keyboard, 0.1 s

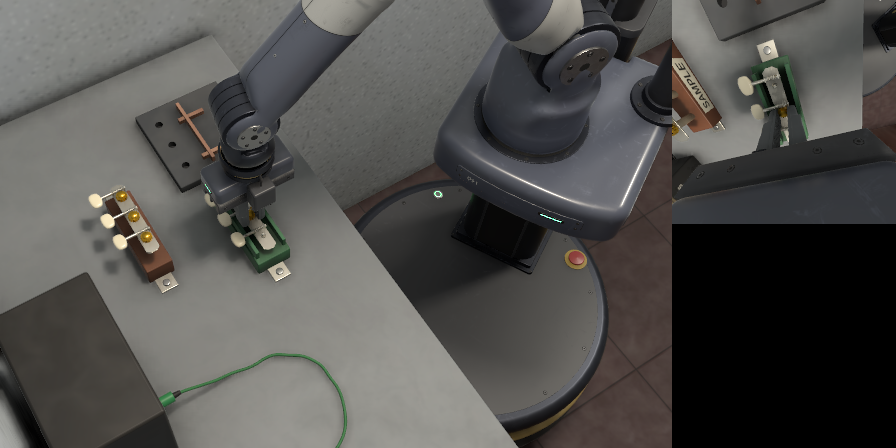R -74 1060 647, -1 100 0, 84 0 54, 13. Camera 1116, 3 86 51, 100 -4 0

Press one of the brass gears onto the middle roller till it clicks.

> a1 r6 z15
